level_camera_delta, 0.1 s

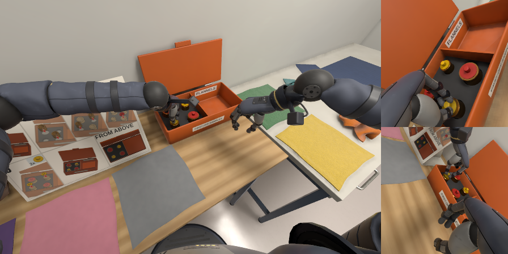R 182 398 330, 0 100 1, -89 -1 45, 26, tips 15 26 125, 24 67 125, 6 67 125, -10 40 66, -21 39 59. L -66 443 417, 0 100 0, -12 0 -99, 5, tips 15 -35 124, 24 -53 126, 6 -56 124, -10 -43 56, -22 -42 50. Base. Head -8 50. Camera 1385, 0 77 64, 100 0 0

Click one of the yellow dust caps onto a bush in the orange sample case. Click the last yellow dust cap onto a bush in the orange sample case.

R500500500500500500499t500500500i500500500m500500500r500500500l500500500 L500505500500500500495t501489497i499504499m500507497r500501500l501501500 B500500500
